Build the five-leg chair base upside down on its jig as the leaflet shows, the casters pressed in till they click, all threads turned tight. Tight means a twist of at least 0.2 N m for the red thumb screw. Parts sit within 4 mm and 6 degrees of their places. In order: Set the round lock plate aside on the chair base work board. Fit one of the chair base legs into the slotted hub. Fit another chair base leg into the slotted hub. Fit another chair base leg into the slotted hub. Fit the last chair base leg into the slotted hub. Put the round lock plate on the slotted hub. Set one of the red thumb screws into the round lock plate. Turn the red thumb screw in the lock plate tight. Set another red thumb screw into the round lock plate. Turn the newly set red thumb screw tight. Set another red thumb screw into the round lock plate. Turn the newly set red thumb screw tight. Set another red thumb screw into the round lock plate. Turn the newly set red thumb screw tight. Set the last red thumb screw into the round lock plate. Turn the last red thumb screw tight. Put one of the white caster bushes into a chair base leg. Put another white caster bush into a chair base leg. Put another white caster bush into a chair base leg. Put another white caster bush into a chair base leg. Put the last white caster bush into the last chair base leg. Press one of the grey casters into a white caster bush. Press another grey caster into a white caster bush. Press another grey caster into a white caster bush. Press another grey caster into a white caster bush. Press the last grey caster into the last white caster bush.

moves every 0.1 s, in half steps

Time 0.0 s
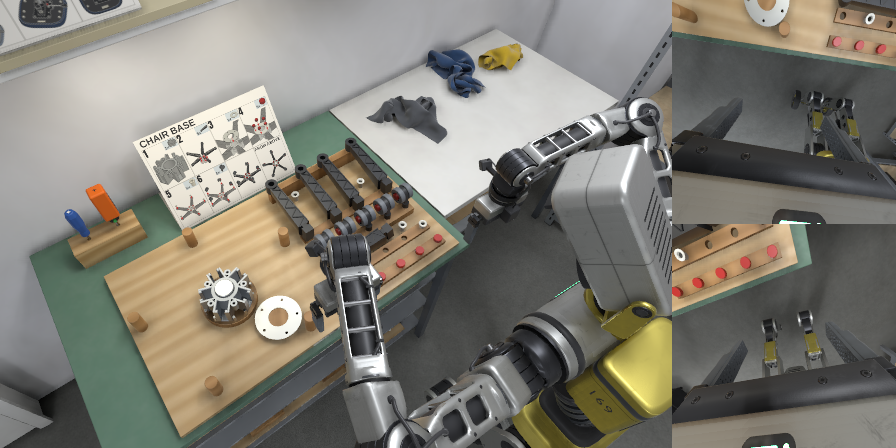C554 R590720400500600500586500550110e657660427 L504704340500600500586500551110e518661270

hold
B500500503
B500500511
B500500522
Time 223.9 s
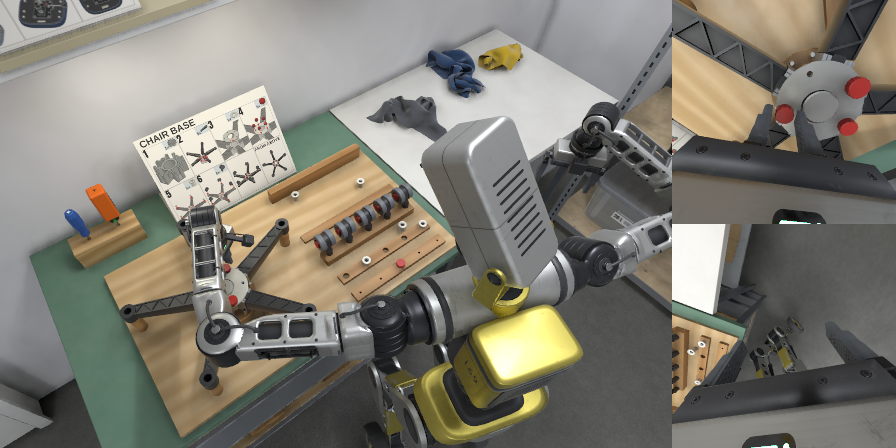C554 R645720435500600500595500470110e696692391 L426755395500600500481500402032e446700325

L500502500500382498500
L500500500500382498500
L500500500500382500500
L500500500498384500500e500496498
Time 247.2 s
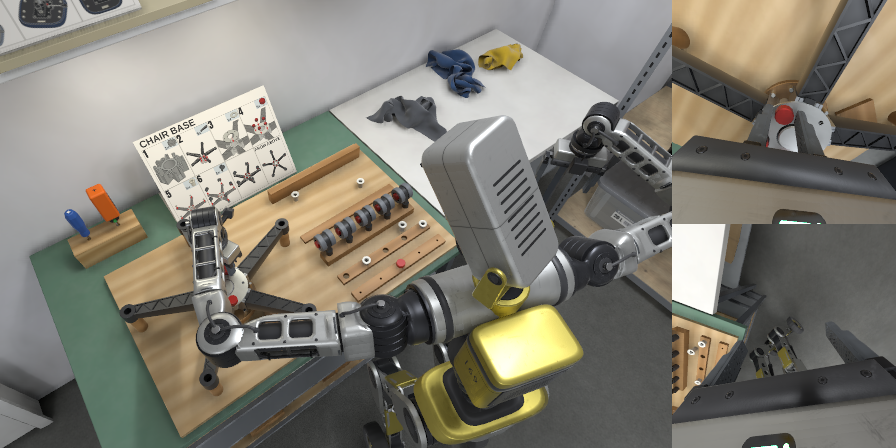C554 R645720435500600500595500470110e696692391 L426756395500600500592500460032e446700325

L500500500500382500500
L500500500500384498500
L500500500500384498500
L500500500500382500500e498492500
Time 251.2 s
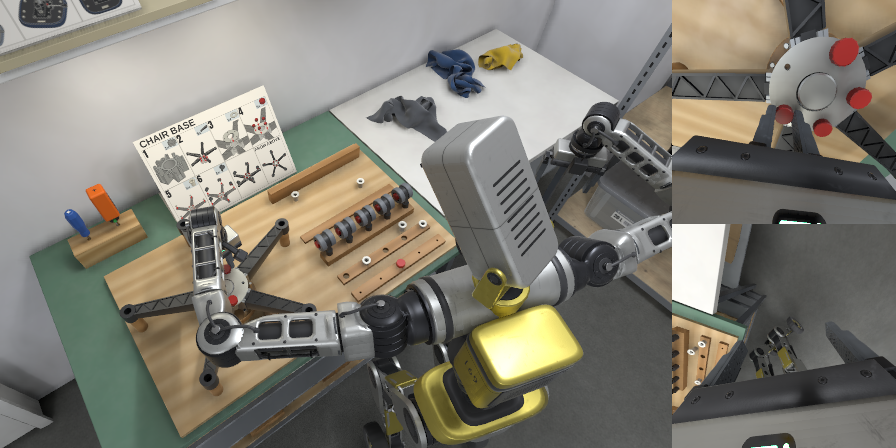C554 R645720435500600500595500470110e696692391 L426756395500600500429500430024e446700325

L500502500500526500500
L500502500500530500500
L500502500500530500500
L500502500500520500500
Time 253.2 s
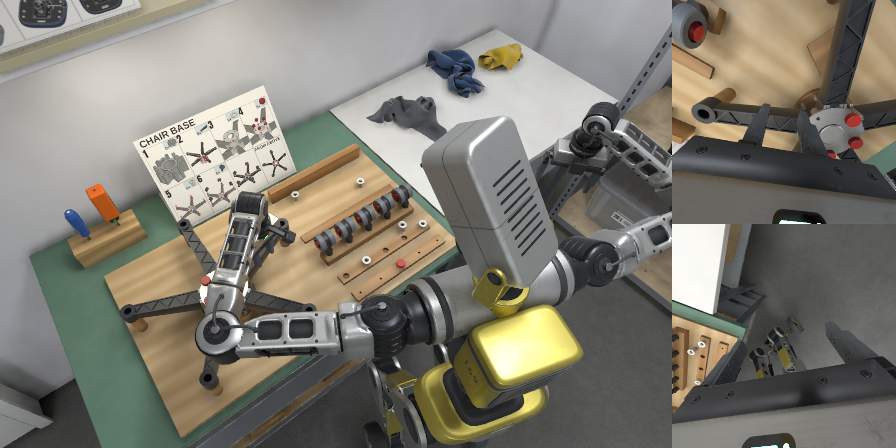C554 R645720435500600500595500470110e696692391 L456746398499600500448500415039e446698326

L619494514498444498500
L619496514500444498500
L619498514500444498500
L619502514500444498500e510510574
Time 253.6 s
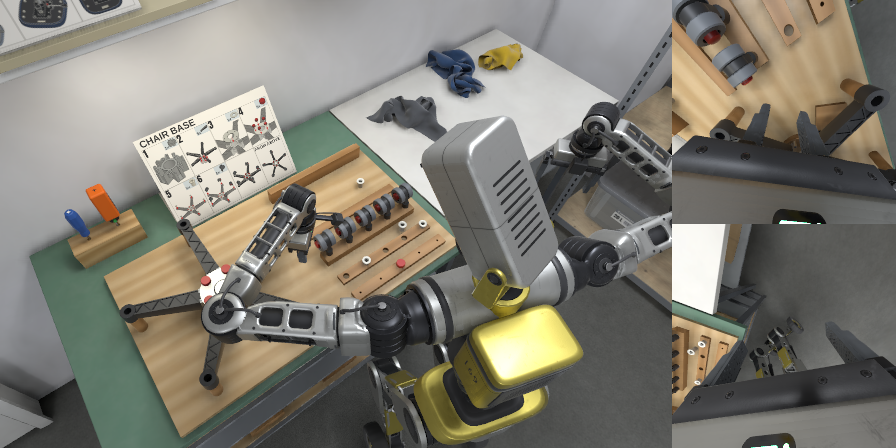C554 R645720435500600500595500470110e696692391 L482745401500600500487500401039e447701337

L619504516500444498500e515510582
L617508513500444498500e524512591
L617512513498444500500
L617514513500444500500
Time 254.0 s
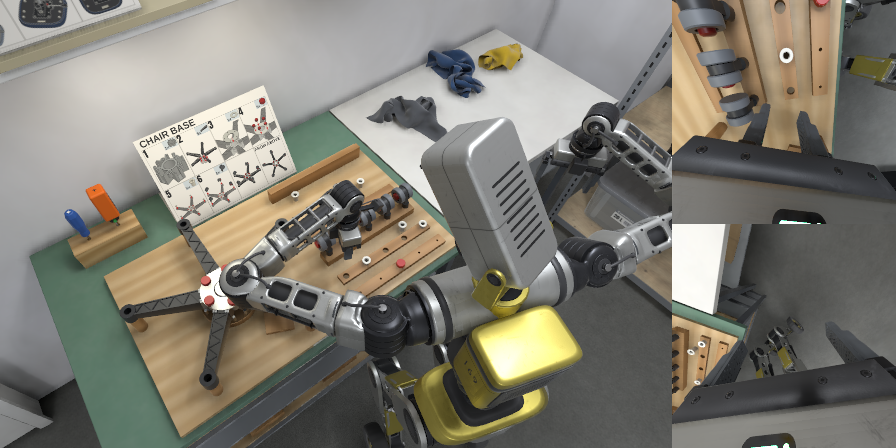C554 R645720435500600500595500470110e696692391 L509747404499600500529500404039e452704357

L617518513500444498500
L615526511500444498500
L611532513500446498500
L597538511500454498500
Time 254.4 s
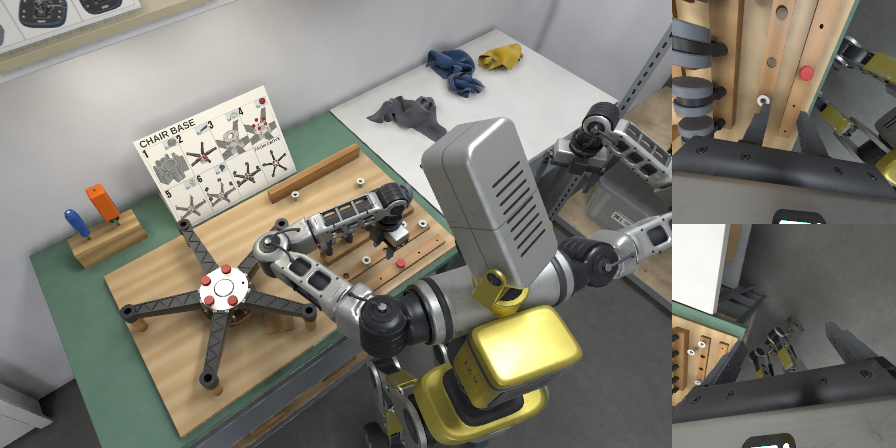C554 R645720435500600500595500470110e696692391 L534753406500600500565500424039e466710378

L577542509500464498500
L554544506500474500500
L534542504500482500500
L516532502
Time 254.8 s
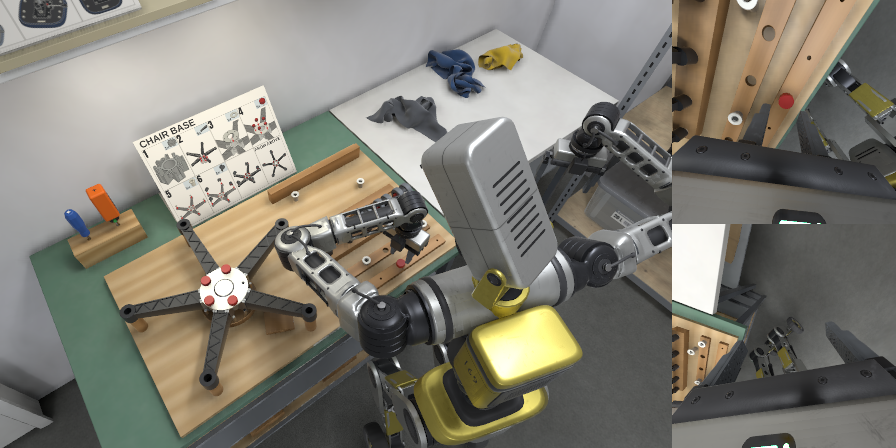C554 R645720435500600500595500470110e696692391 L544762407499600499577500436039e476716385

L506522501502498498500
L502510500
L500502500500500500500
hold
hold
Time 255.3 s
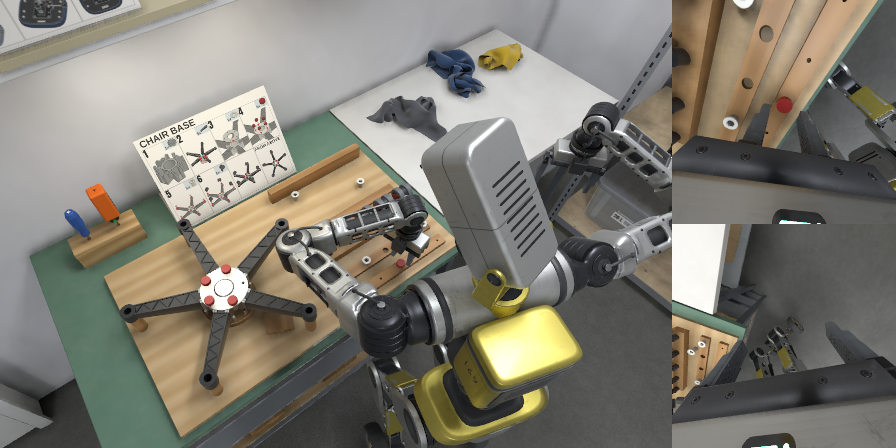C554 R645720435500600500595500470110e696692391 L545764407500600500577500437039e477718385

L500506500
L500512500
L500524500
L500532500
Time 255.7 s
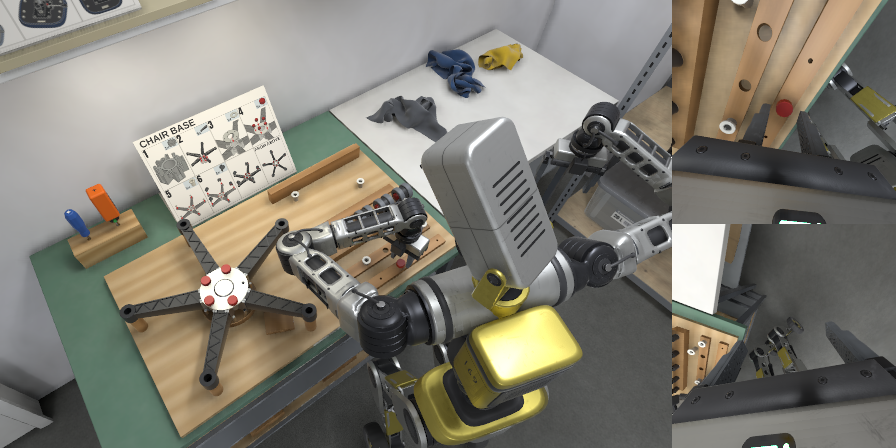C554 R645720435500600500595500470110e696692391 L545768407500600500577500437039e477719385

L500528500
L500520500
L500512500
hold
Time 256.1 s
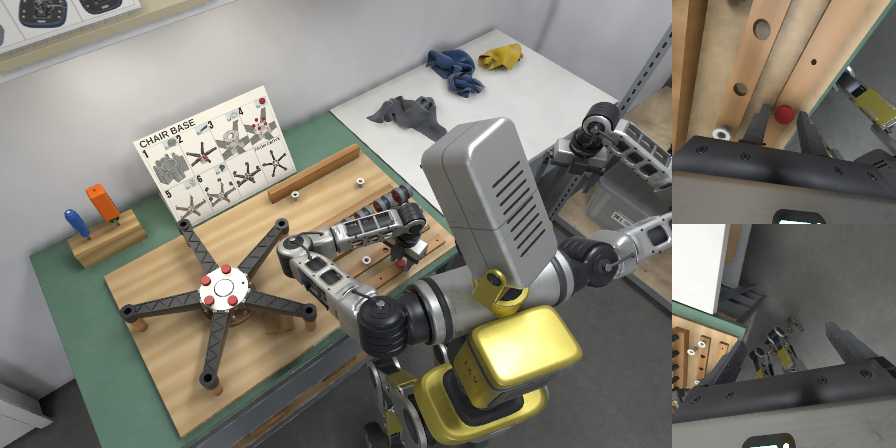C554 R645720435500600500595500470110e696692391 L545772407500600500577500437039e477721384

hold
L500500502500500500495
hold
L500500500500500500495
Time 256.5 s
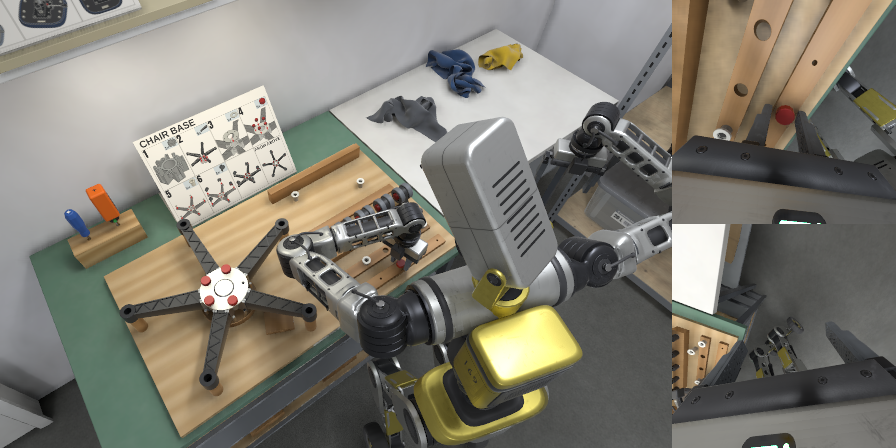C554 R645720435500600500595500470110e696692391 L545772407500600500577500437028e477721384

hold
L500500500500500500495
hold
L500500500500500500495
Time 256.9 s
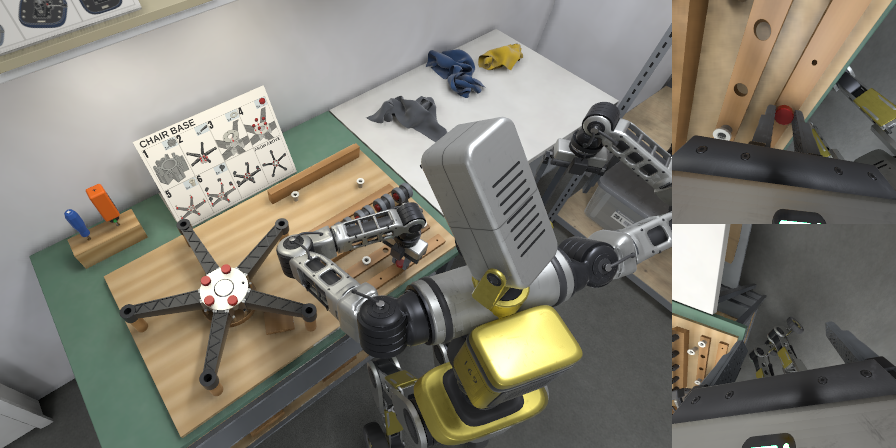C554 R645720435500600500595500470110e696692391 L545772407500600500577500437024e477721384

hold
L500500500500500500495
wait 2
L500494500
L500484500
L500470500
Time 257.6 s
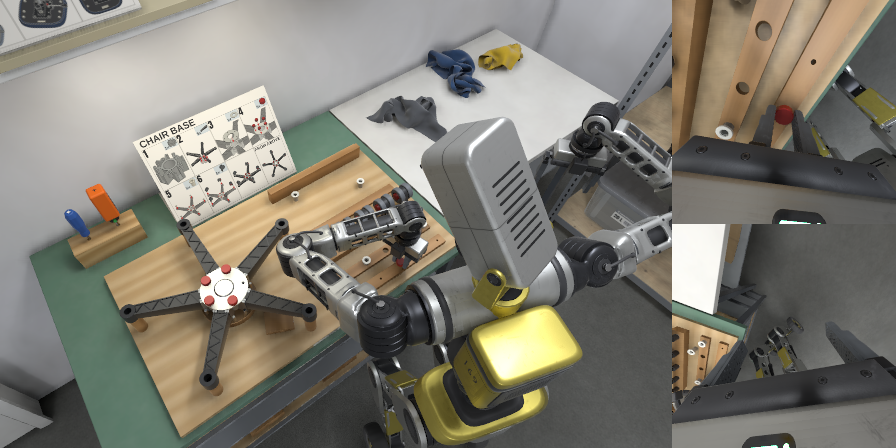C554 R645720435500600500595500470110e696692391 L545770407500600500577500437024e477721384

L496458500500496500500
L482448500500484500500
L466442502500472500500
L445446502500456500500
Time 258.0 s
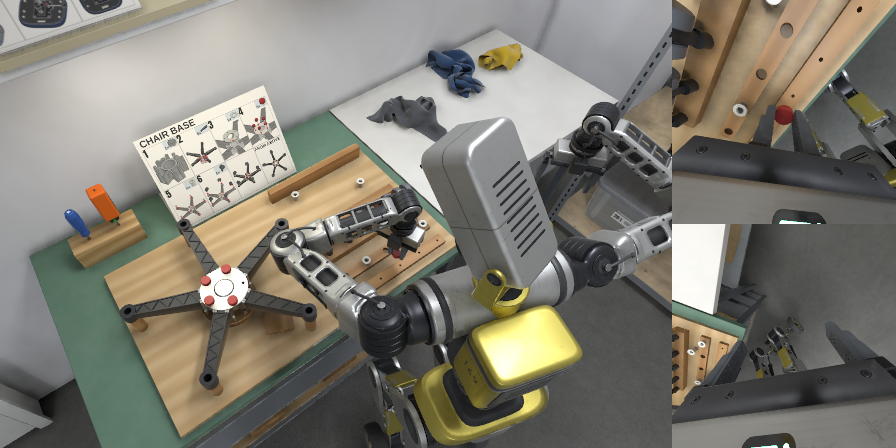C554 R645720435500600500595500470110e696692391 L539758408500600500587500450024e474716383

L432454500500442500500e448456462
L422464499500432500500e441448451
L416470498500426500500e444466441
L412476496498424500500e451482436
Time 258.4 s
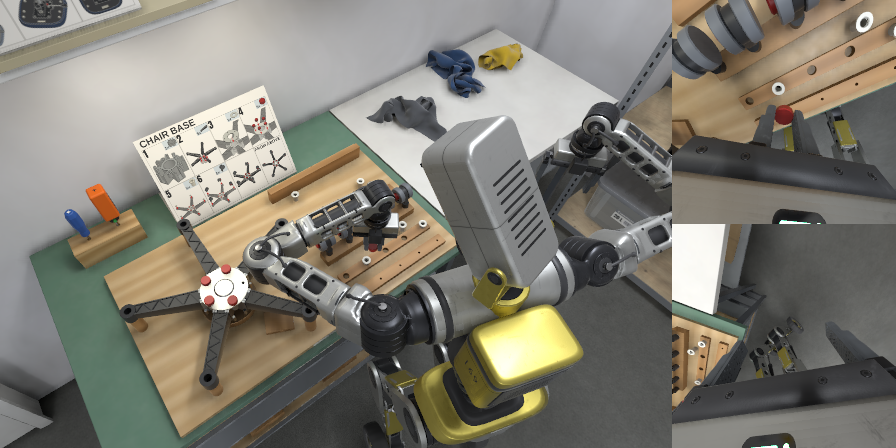C554 R645720435500600500595500470110e696692391 L521750407500600501600500501024e461707373

L412480496498424500500e457486435
L414484494500424500500e461484433
L414486492500424502500
L415488488500426502500
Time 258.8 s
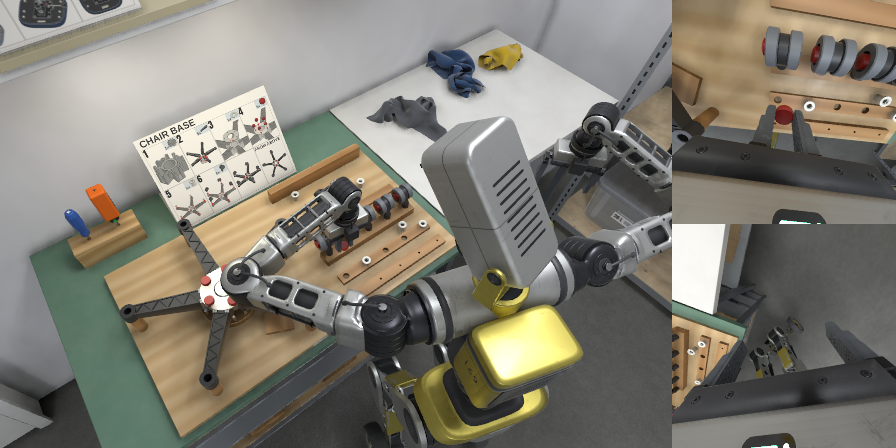C554 R645720435499600500595500470110e696692391 L502746406500600500583500556024e452704358

L415490486500424500500
L417492484500424500500
L417494484500424500500
L418496480500424500500
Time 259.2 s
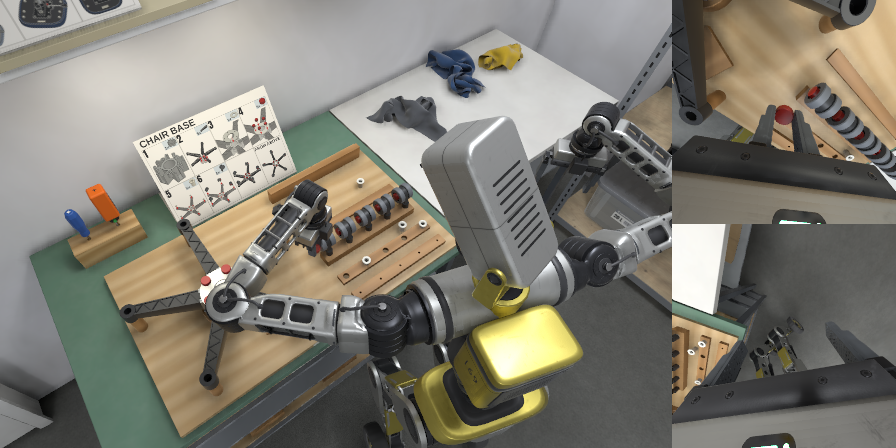C554 R645720435499600500595500470110e696692391 L486745403500600500544500590024e448702343

L418498478500424500500
L418498478500424500500
L418500476498424502500
L421502473498424502500
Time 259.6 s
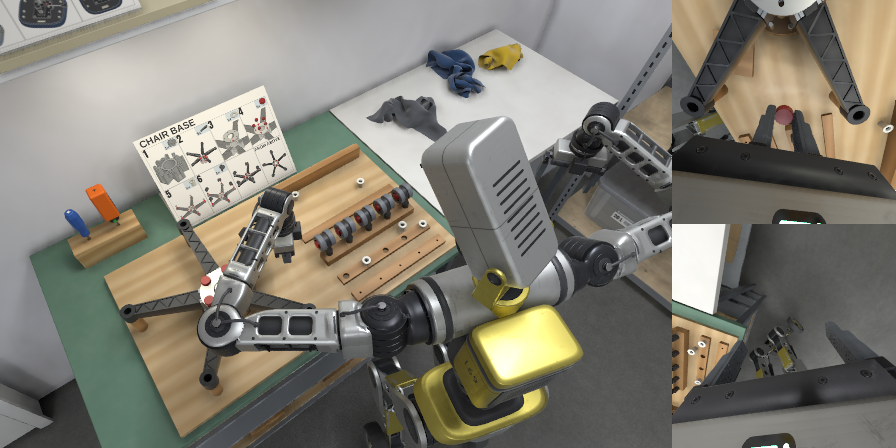C554 R645720435500600500595500470110e696692391 L465745397500600500479500598024e446700330

L421504471500424500500
L421504469502424500500
L423506469500424500500
L433510470500432500500
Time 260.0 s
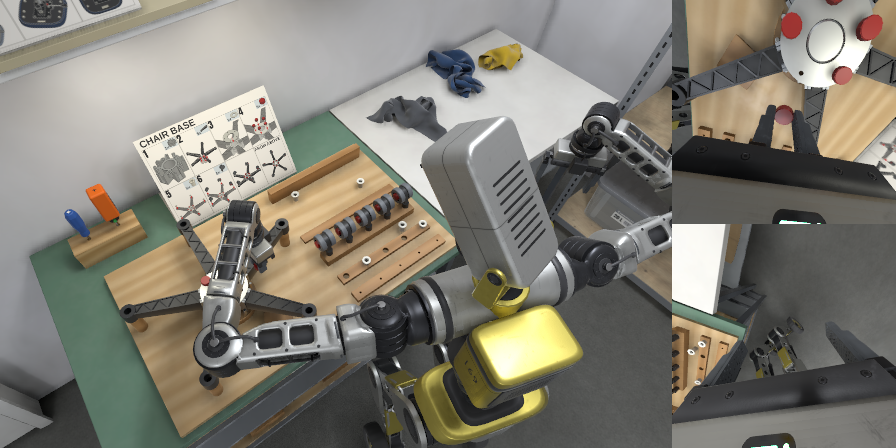C554 R645720435500600500595500470110e696692391 L448746391501600500429500570024e447697319

L444510475500444502500
L456510479500456502500
L466512482500466500500
L477512487500478500500
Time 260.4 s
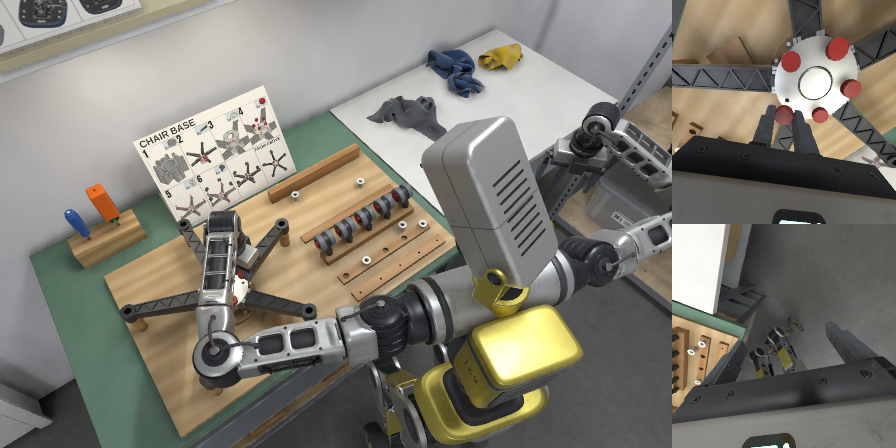C554 R645720435500600500595500470110e696692391 L439748386500600500410500544024e448696315

L487510494500488500500
L494506497
hold
hold
hold
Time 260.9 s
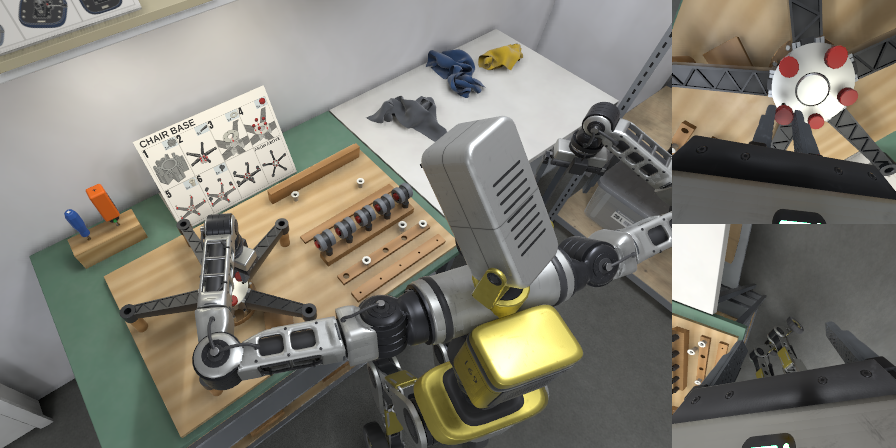C554 R645720435500600500595500470110e696692391 L438749386500600500409500541024e448696314

L502502502
L502504502
L502506502
L500508502
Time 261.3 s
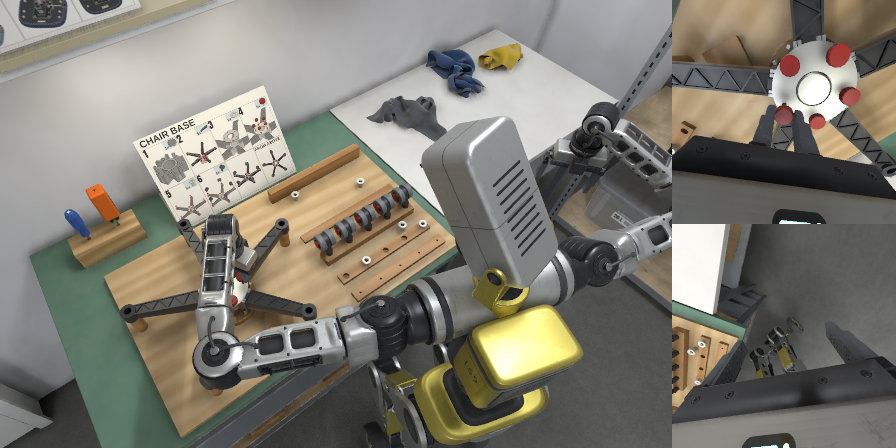C554 R645720435500600500595500470110e696692391 L438751386500600500409500541024e448696314

L500512502
L500514500
L500514500
L500512498
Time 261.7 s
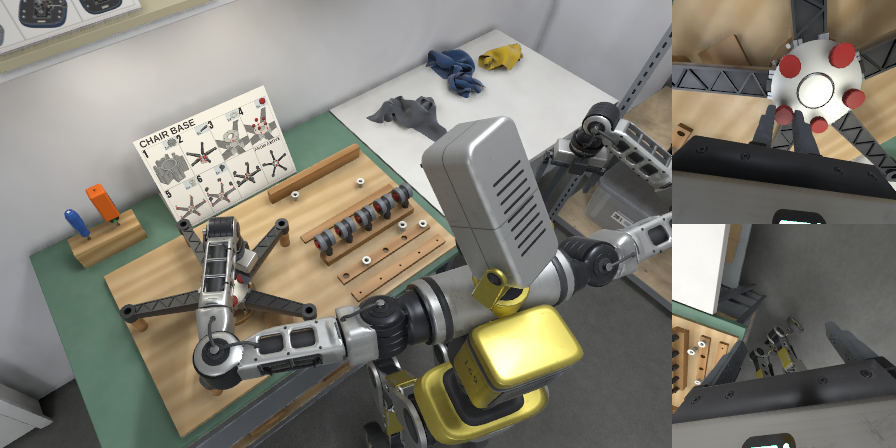C554 R645720435500600500595500470110e696692391 L438753386500600500409500541024e448696314

L500510500
hold
hold
L500502502500498500490
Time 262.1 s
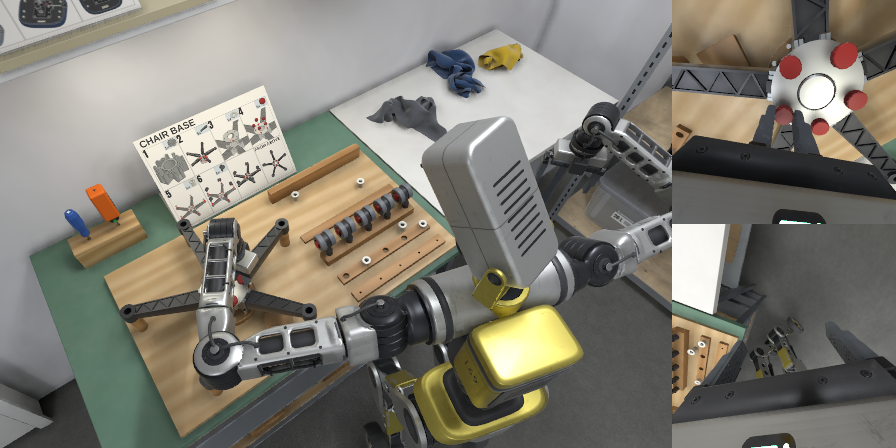C554 R645720435500600500595500470110e696692391 L438754386500600500409500541024e448696314

L500502502500504500500
L500504502500528500500
L500508502500556500500
L500510502500584500500
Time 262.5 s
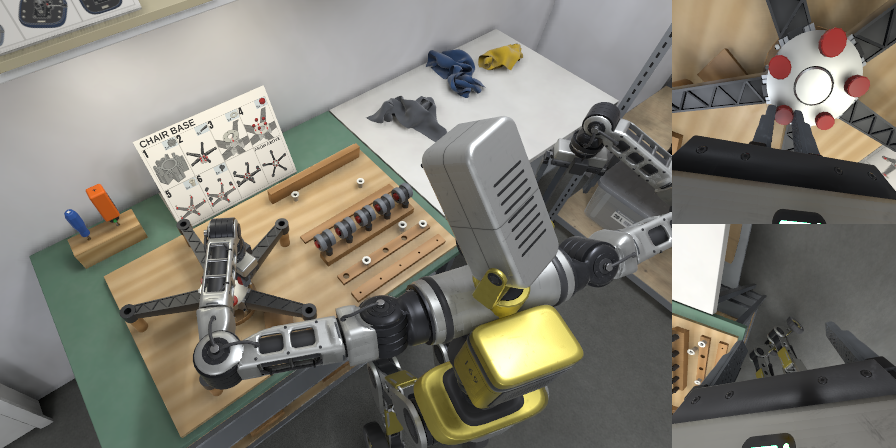C554 R645720435500600500595500470110e696692391 L438755386500600499425501566024e448697315

L498510502502602500500
L500506502502610500500
L500506502502612500500
L500506502502612500500
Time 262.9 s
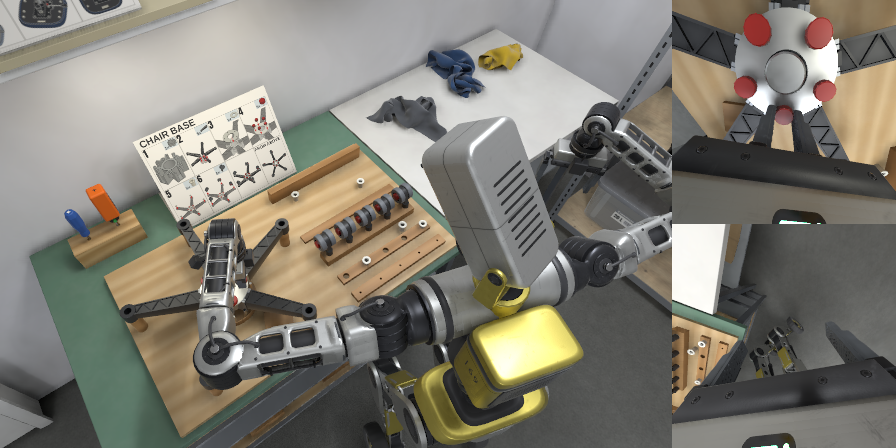C554 R645720435499600500595500470110e696692391 L438755386500600500498500600024e448697315

L500506502500610500500
L500506502500610500500
L500506502502612500500
L500506502500612500500
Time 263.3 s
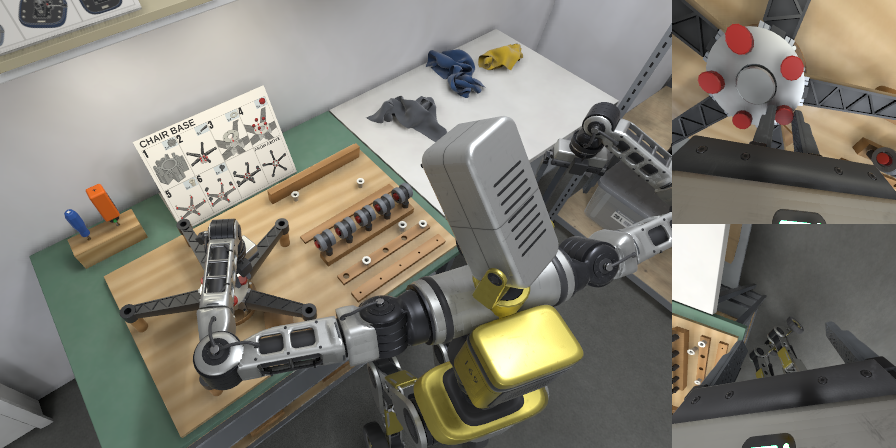C554 R645720435499600500595500470110e696692391 L438755386500600500573500568024e448697314

L500506502500612500500
L500506502500612500500
L500506502500612500500
L500506502500610500500
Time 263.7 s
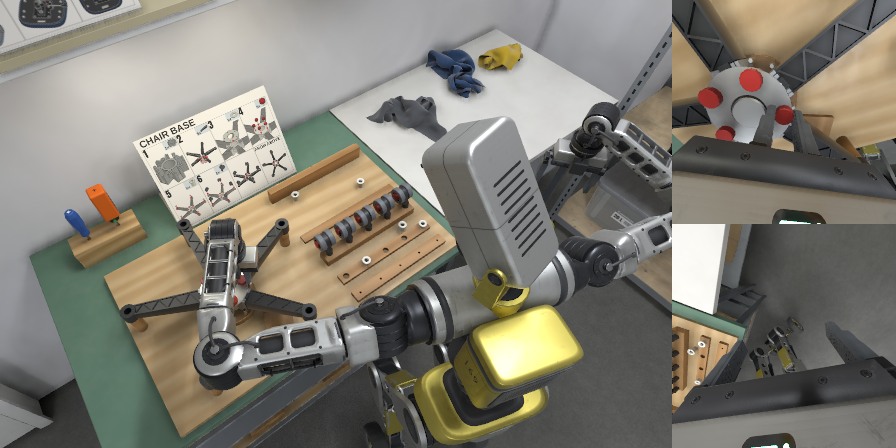C554 R645720435499600500595500470110e696692391 L438755386500600500600500490024e448697314

L500506502500610500500
L500506502500612500500
L500506502500612500500
L500506502500612500500
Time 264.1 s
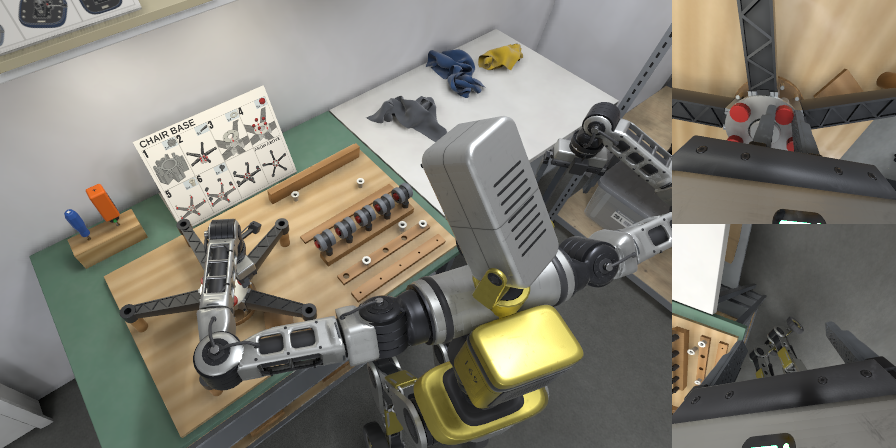C554 R645720435499600500595500470110e696692391 L438755386500600500559500419024e448697314

L500504502500612500500
L500504502500612500500
L500504502500610500500
L500502502500610500500
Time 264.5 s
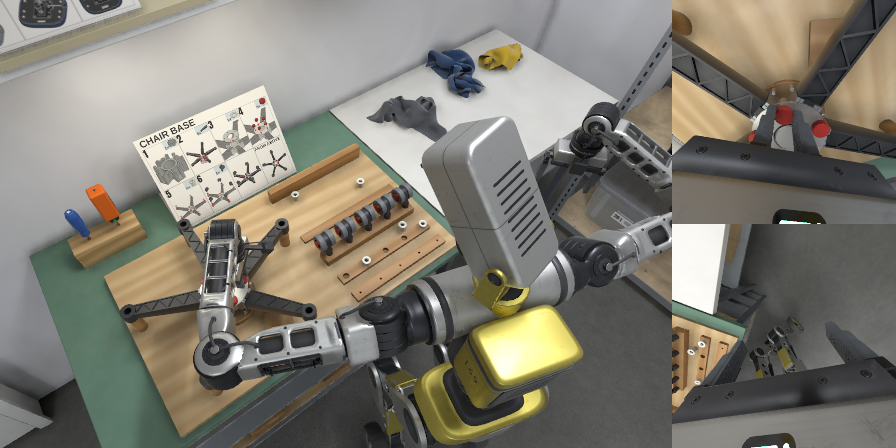C554 R645720435500600500595500470110e696692391 L438755386500600500479500402024e448697314

L500502502500612500500
L500502502500612500500
L500500502500606500500
L500500502500584500500
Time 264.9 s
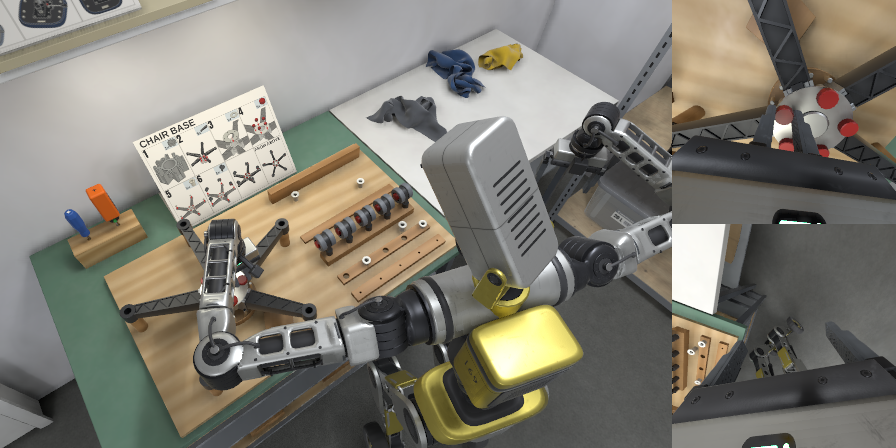C554 R645720435500600500595500470110e696692391 L438755386500600500420500441024e448697314

L500500502500556500500
L500500502500528500500
hold
hold
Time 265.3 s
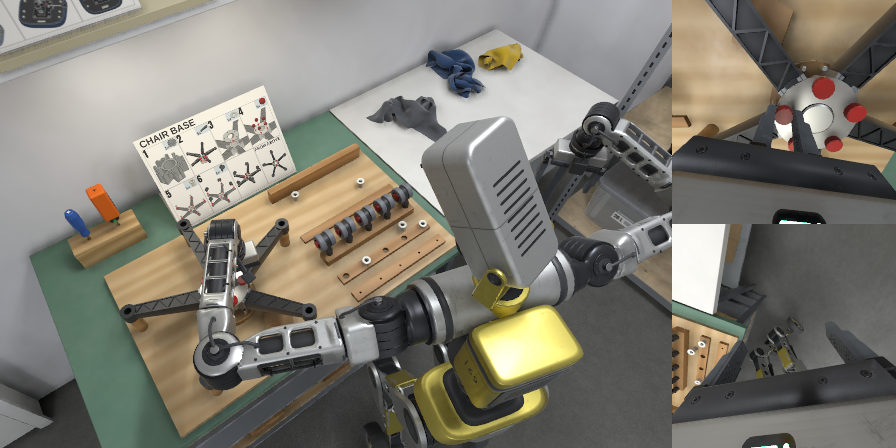C554 R645720435500600500595500470110e696692391 L438755386500600500407500463024e448697314

L500498502500500500510
L500498502500496500508
L500498502500470500500
L500500500500440500500
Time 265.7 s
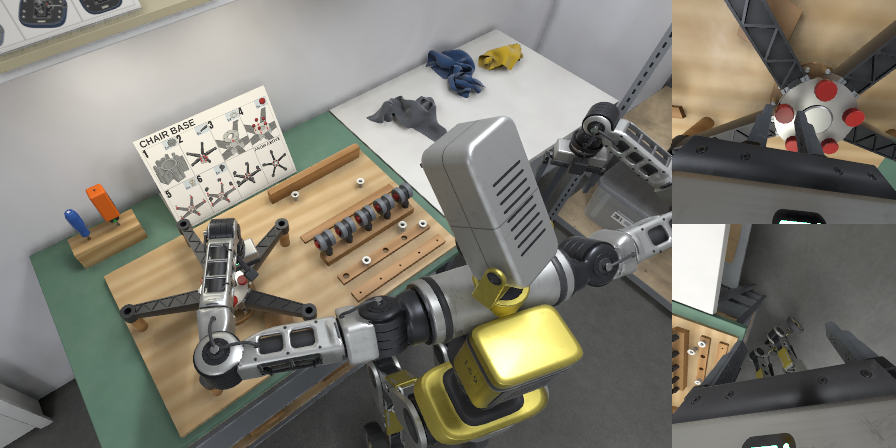C554 R645720435500600500595500470110e696692391 L438755386500600500414500449032e448697315

L500500498500412500500
L500500500500392500500
L500500500500384500500
L500500500498382500500
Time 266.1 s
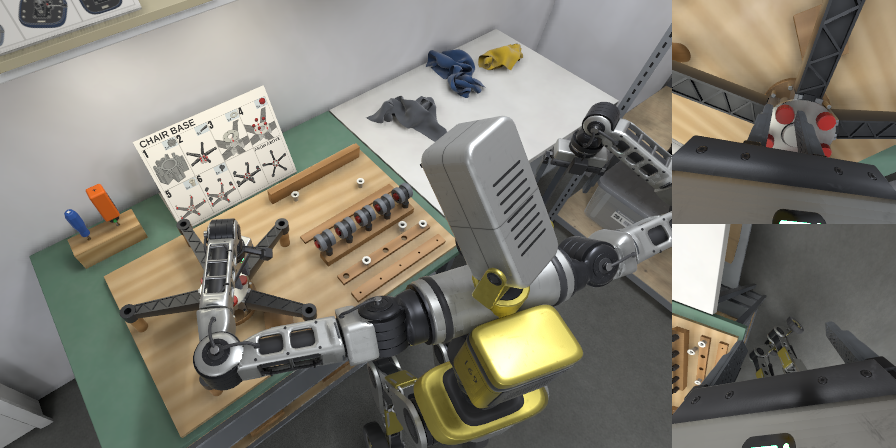C554 R645720435500600500595500470110e696692391 L438755386500600500478500402032e448697314

L500500500498382500500
L500500500500384500500
L500500500500384500500
L500500500500382500500
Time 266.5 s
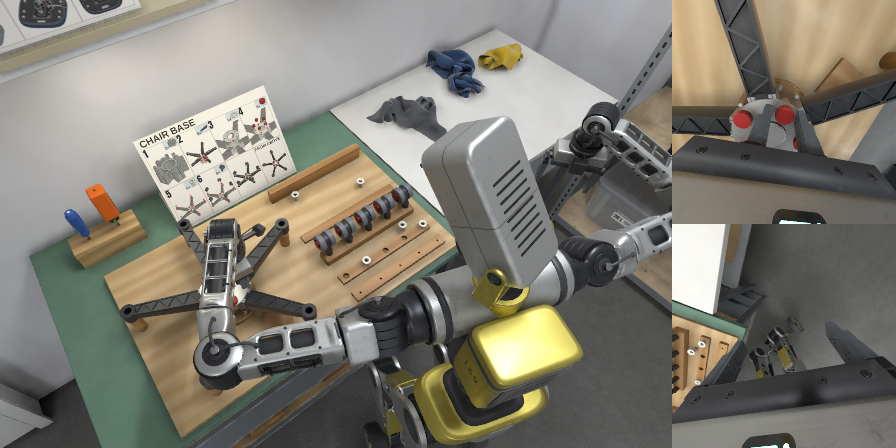C554 R645720435500600500595500470110e696692391 L438755386500600500562500422032e448697314

L500500500500382500500
L500500500500384500500
L500500500500384500500
L500500500500382500500
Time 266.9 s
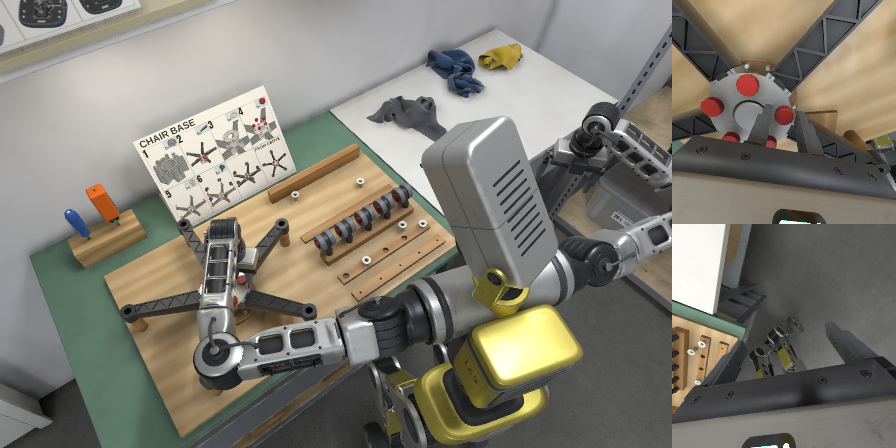C554 R645720435500600500595500470110e696692391 L438755386500600500600500500032e448698314

L500500500500382500500
L500500500500384500500
L500500500500384498500
L500500500500382498500
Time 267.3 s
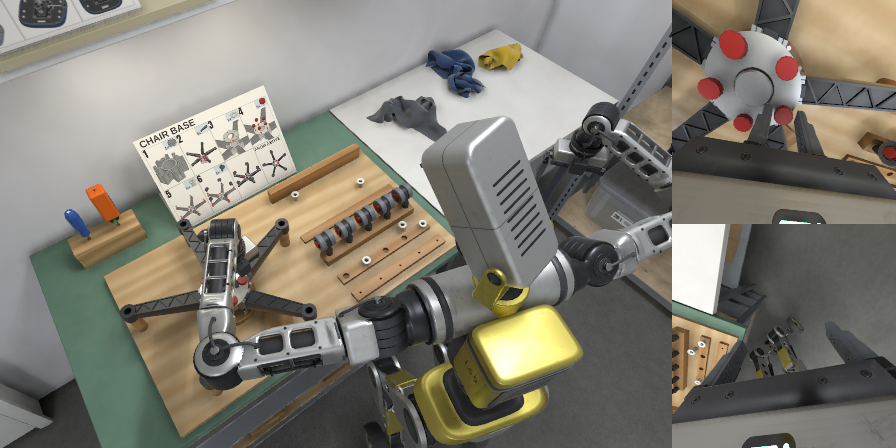C554 R645720435500600500595500470110e696692391 L438755386500600500563500578032e448698314

L500500500500382500500
L500500500500388500500
L500500500500414500500
L500500500500442500468
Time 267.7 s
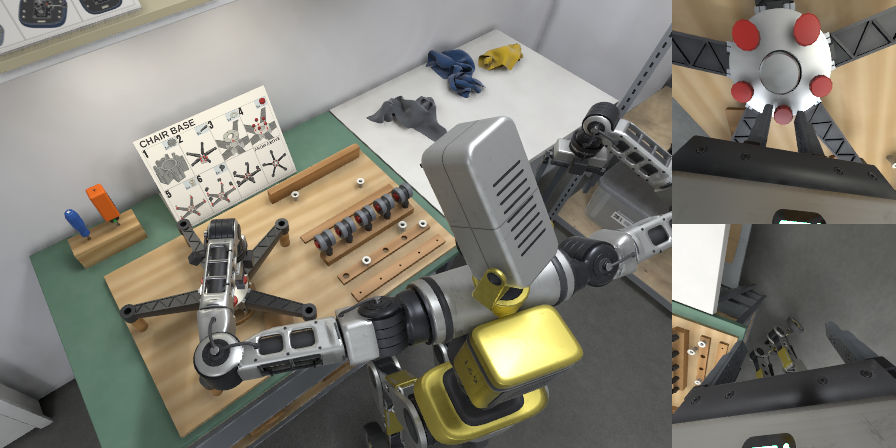C554 R645720435500600500595500470110e696692391 L438755386500600500494500600030e448698314

L500500500500470500500
hold
hold
L500500502500506500500
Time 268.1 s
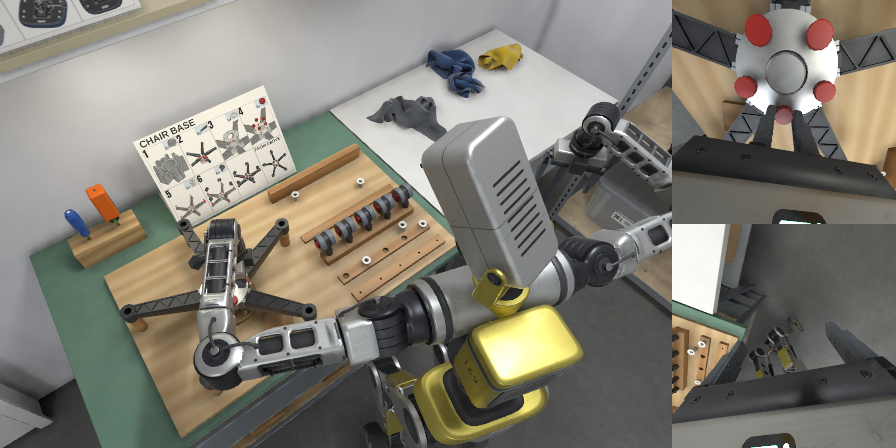C554 R645720435500600500595500470110e696692391 L438755386500600500486500599024e448698314

L500502502500530500500
L500502502500560500500
L500504502500588500500
L500504502500608500500
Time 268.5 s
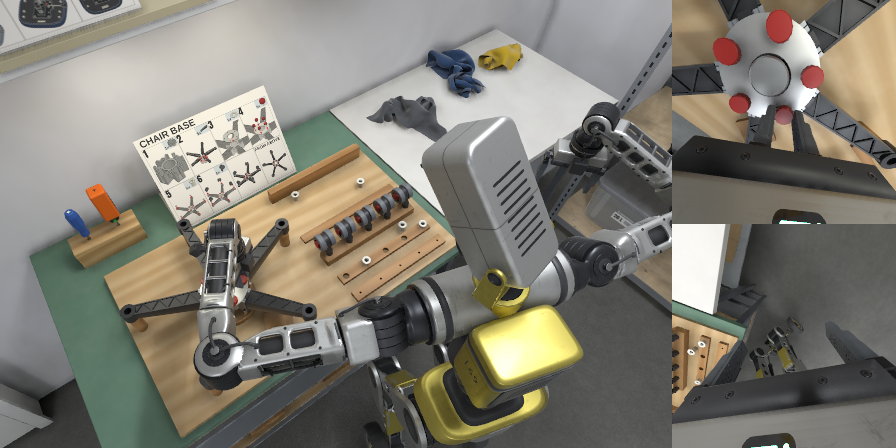C554 R645720435500600500595500470110e696692391 L438755386500600500537500593024e448698315

L500504502500618500500
L500504500500620500500
L500504500500618500500
L500504500500618500500
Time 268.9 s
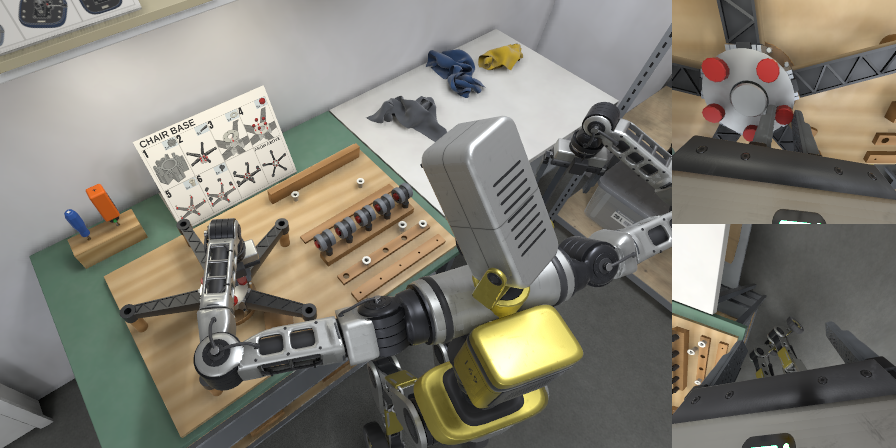C554 R645720435500600500595500470110e696692391 L438755386500600500596500529024e448698314

L500504502500620500500
L500504500500620500500
L500504500500618500500
L500504500500618500500
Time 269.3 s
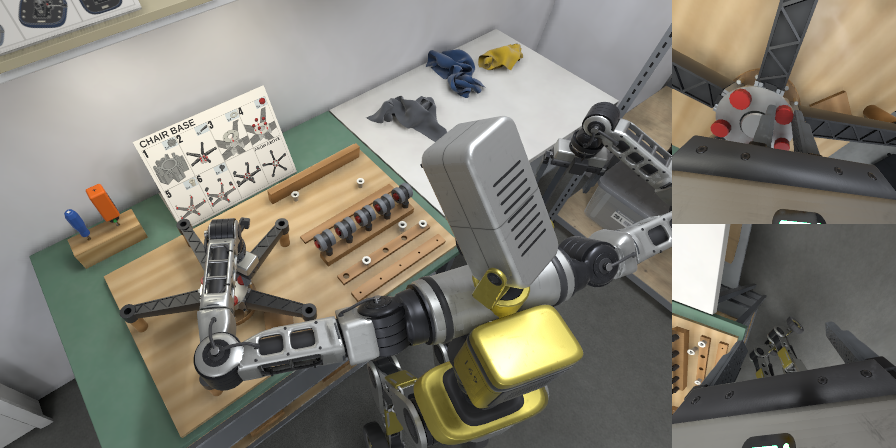C554 R645720435500600500595500470110e696692391 L438755386500600500583500444024e448698314

L500504500500618500500
L500504502500620500500
L500504502500620500500
L500504502500618500500
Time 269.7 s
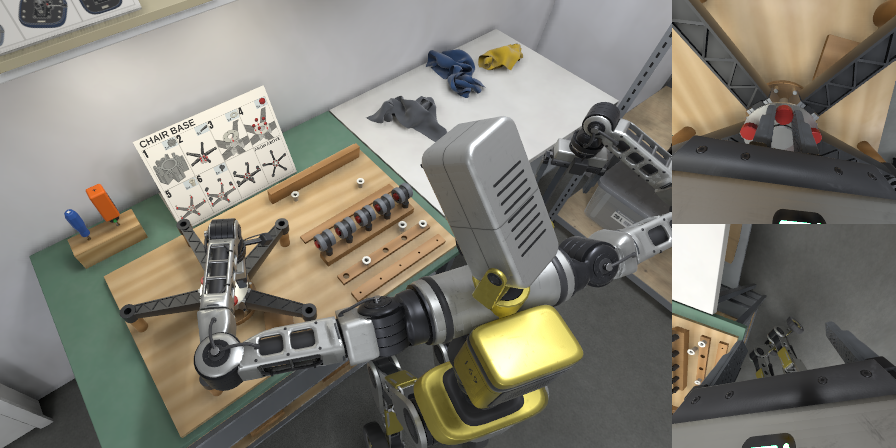C554 R645720435500600500595500470110e696692391 L438755386500600500507500400024e448698315

L500504502500618500500
L500504502500620500500
L500502502500620500500e498494500
L500502502500614500500
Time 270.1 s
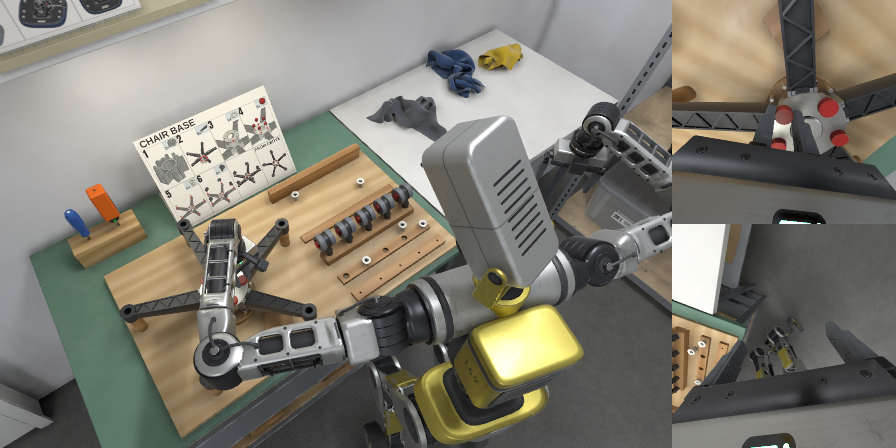C554 R645720435500600500595500470110e696692391 L438755386500600500427500432024e448698315

L500502502500588500500
L500502502500560500500
L500500502500532500500
hold
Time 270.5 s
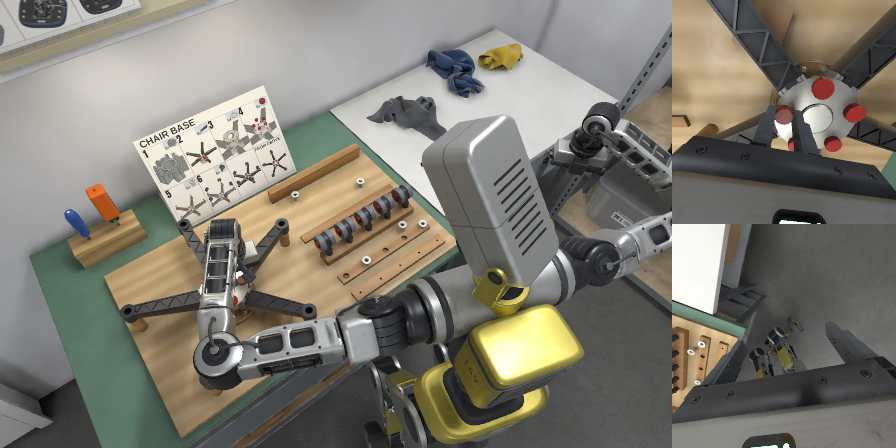C554 R645720435500600500595500470110e696692391 L438755386500600500407500463024e448697315

hold
L500500502502500500510
L500500502502500500509
hold
hold
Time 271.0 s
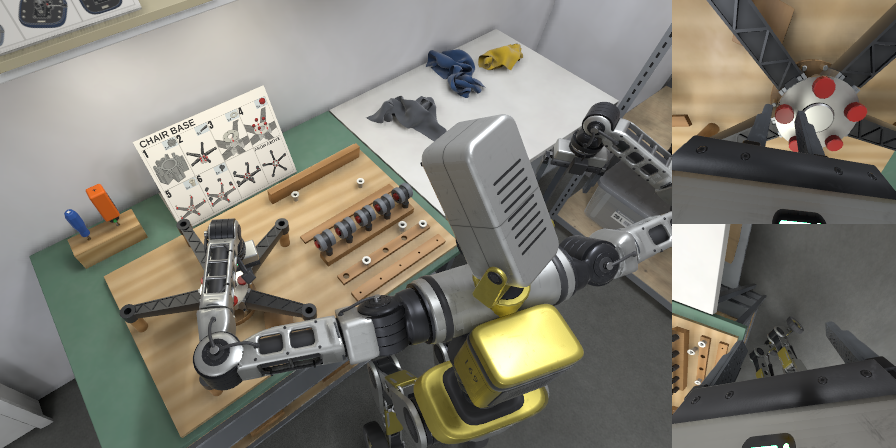C554 R645720435500600500595500470110e696692391 L438755386500600500407500463033e448697314

L500502500498496500500
L500502500498470500500
L500500500500440500500
L500500500500412500500
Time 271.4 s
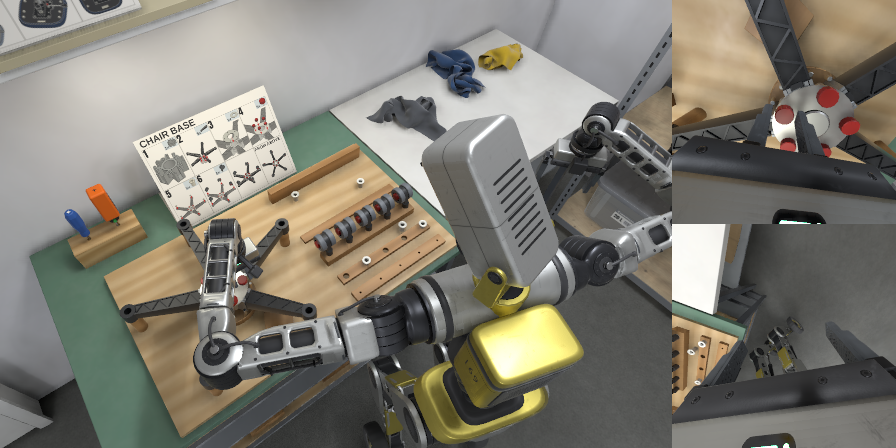C554 R645720435500600500595500470110e696692391 L438755386500600500423500436033e448698315

L500500500500394500500
L500500500500386500500
L500500500500382500500
L500500500500382500500
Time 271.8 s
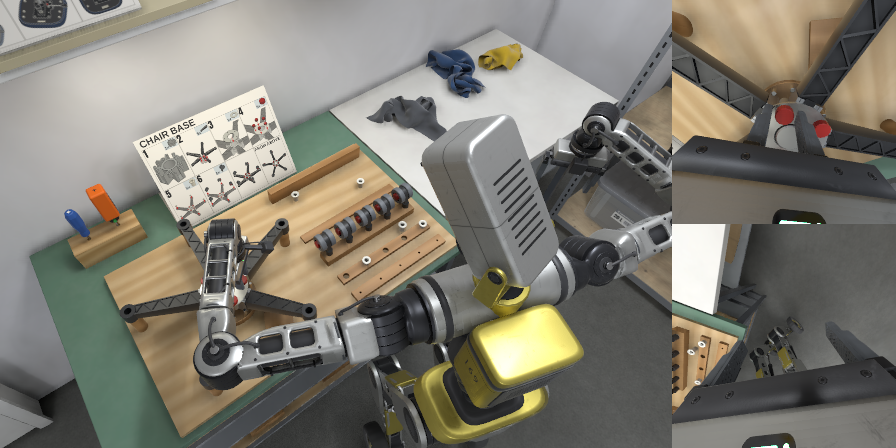C554 R645720435500600500595500470110e696692391 L438755386500600500489500401033e448698315

L500500500500382500500
L500500500500382500500
L500500500500384500500
L500500500500384500500
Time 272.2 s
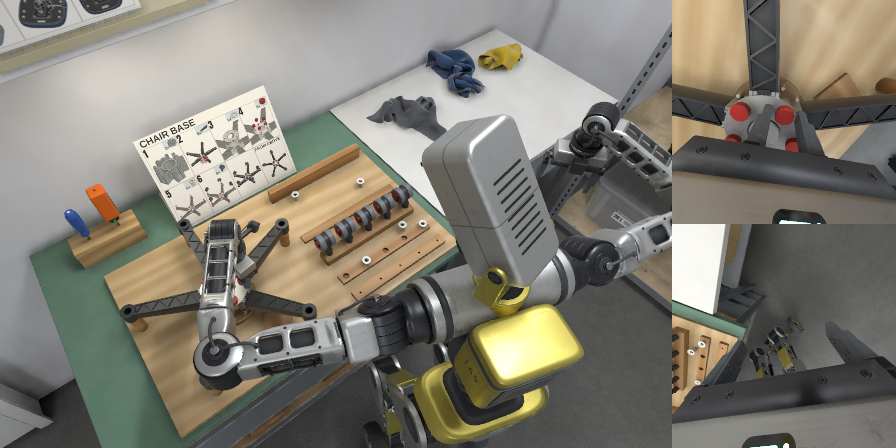C554 R645720435500600500595500470110e696692391 L438755386500600500578500437033e448698314

L500500500500382500500
L500500500498382500500
L500500500498384500500
L500500500500384500500
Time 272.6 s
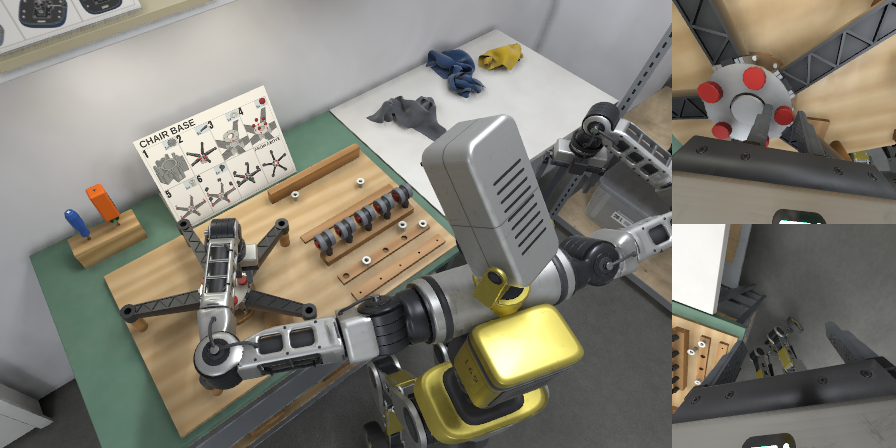C554 R645720435500600500595500470110e696692391 L438755386500600500598500522033e448698315

L500500500502382500500
L500500500500382500500
L500500500500384500500
L500500500500384500500
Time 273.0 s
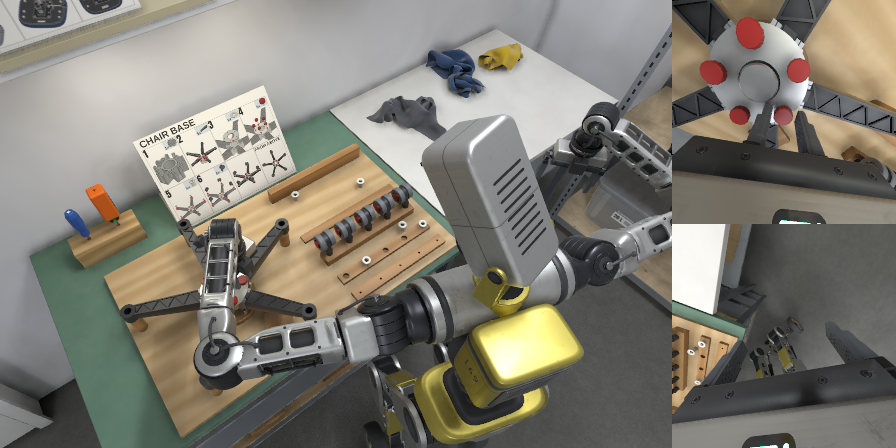C554 R645720435500600500595500470110e696692391 L438755386500600500544500590033e448698315

L500500500500388500500
L500500500500412500500
L500500500500442500468
L500500500500470500500
